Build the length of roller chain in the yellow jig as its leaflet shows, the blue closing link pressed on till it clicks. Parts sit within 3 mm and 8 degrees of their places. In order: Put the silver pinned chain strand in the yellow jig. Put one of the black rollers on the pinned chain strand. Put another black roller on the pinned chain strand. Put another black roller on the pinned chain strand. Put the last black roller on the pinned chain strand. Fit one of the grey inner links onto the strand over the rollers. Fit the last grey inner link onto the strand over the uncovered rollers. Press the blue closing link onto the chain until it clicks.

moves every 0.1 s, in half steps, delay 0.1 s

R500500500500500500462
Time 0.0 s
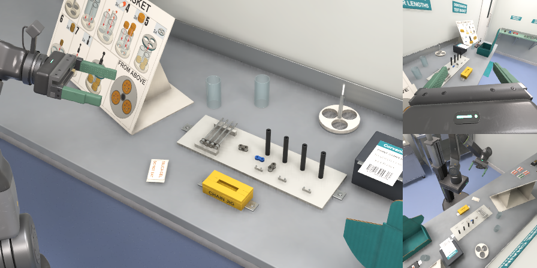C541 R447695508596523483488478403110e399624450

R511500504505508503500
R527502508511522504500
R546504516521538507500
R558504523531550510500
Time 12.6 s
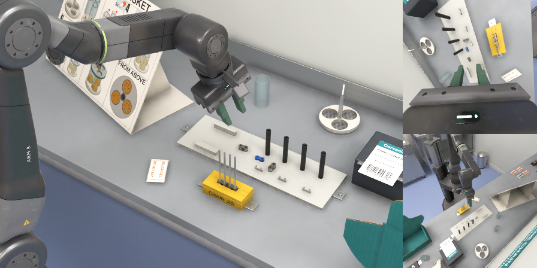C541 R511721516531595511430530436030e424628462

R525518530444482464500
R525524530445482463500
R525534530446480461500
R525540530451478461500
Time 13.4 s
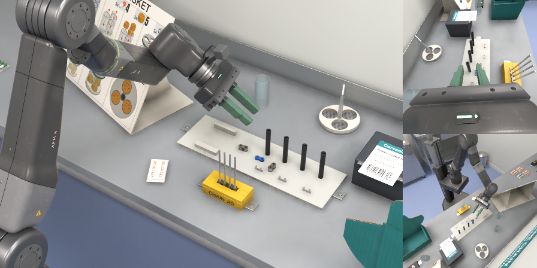C541 R521736528575558467460500408030e436644493

R509522496
hold
hold
hold
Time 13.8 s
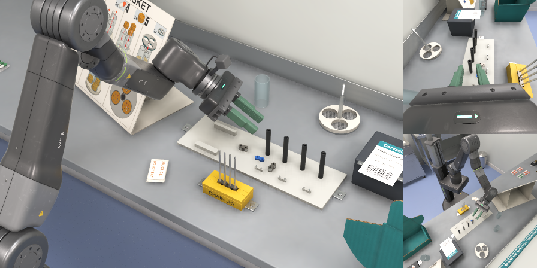C541 R523740528576557468461500408030e438646494

hold
R499498497
R500496496
hold
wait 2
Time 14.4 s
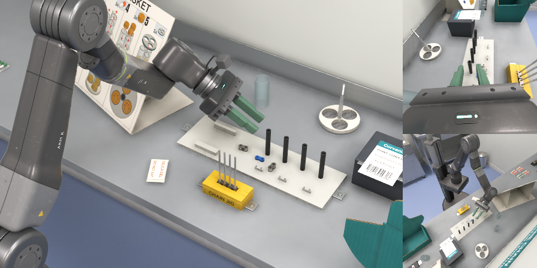C541 R523740528576557468461500408030e438646493

R511510492
R524520486
R528522486
R522518489
R511510492
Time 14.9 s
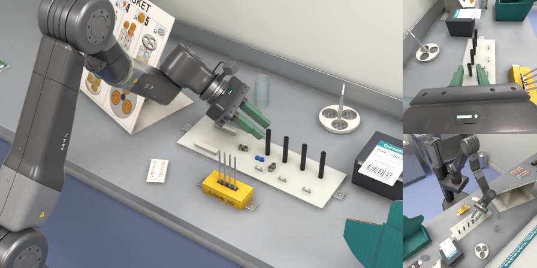C541 R528744526575557468460500408030e442648494

hold
hold
R498498499498500499470
R498498499
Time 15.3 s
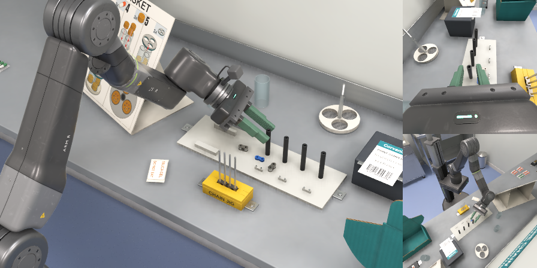C541 R529745525576557467460500408030e443649494

hold
hold
hold
hold
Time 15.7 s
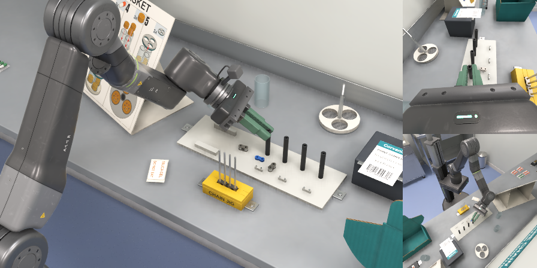C541 R529745525576557467461500408009e443649495

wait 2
R497468498
R496438495
R483420477500504500500
R472422457501510498500
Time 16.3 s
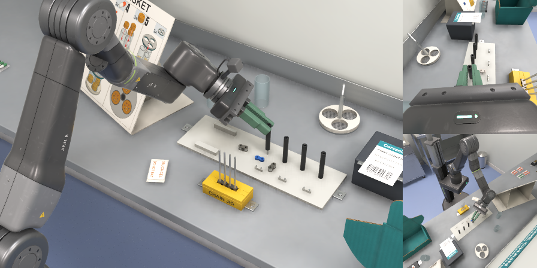C541 R528734524575557467460499408009e439644490

R462424440501514498500
R457426433498518499500
R455430429498520499500
R455436429500520500500
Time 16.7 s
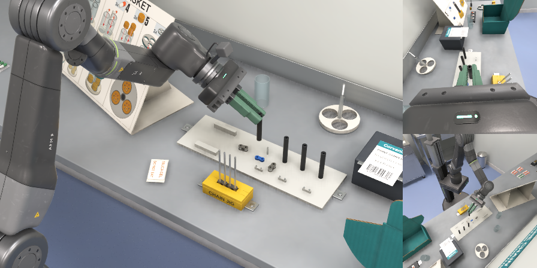C541 R520719510571556458449500414009e430635478

R454452426500516500500
R453470428498510499500
R462488440
R473500458
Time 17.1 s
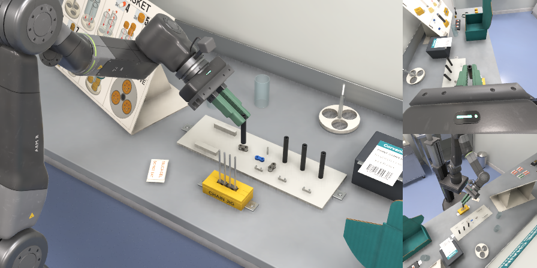C541 R511712496568556453443500418009e422629467

R487504479
hold
hold
hold
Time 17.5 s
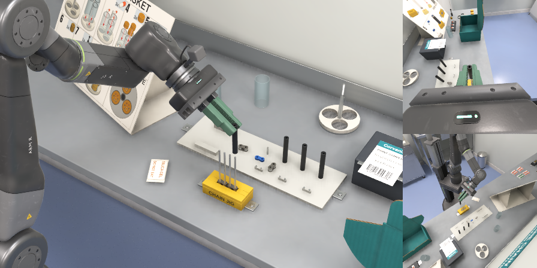C541 R509713494568556452443500418009e421628465

hold
R499510497
R499522497
R501526498
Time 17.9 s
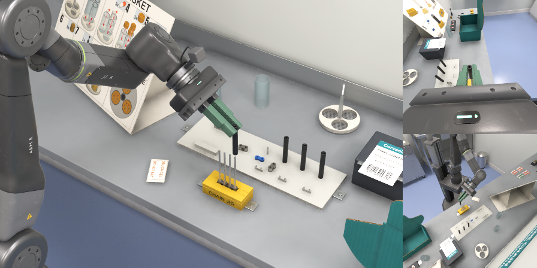C541 R509715493568556452443500418009e422629466

R498526499
R498546499
R498568499
R500578500
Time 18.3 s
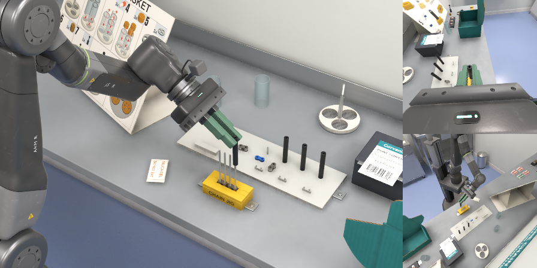C541 R509727493568555452443500418009e426631471

R498576499
R498558499
R498536499502500501514
R497516498
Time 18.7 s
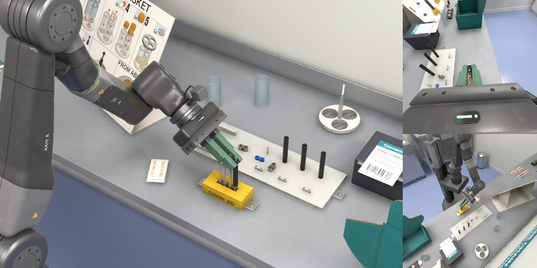C541 R509738494568556452443500418009e431635478

hold
hold
hold
hold
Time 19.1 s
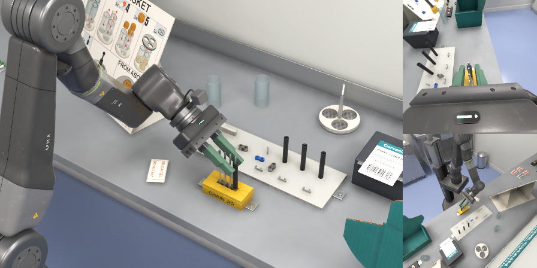C541 R509738493568556452443500418023e431636479

hold
hold
hold
R498470499
R500440500500500500507
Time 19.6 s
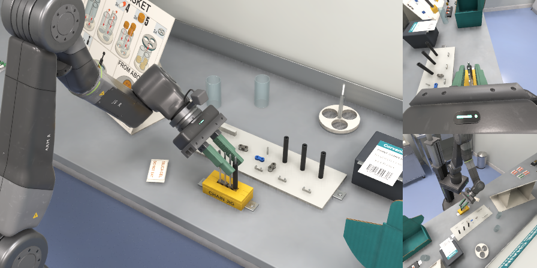C541 R509736493568556452443500418023e430635477

R503418504
R508416514
R528442541500496500500
R547478567500492500500
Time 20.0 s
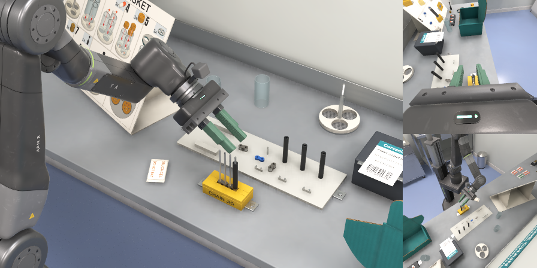C541 R512721498568557454444500417030e426631472

R557500582498490499500
R555510581500490500500
R550528574501488498500
R545548564501488498500
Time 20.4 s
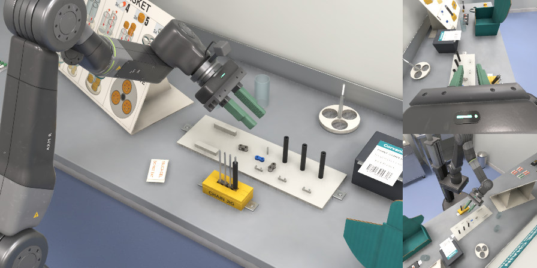C541 R524723515571556458450500414030e434638483

R537566548500490500500
R530570533500494500500
R522558514501496498500
R513540501
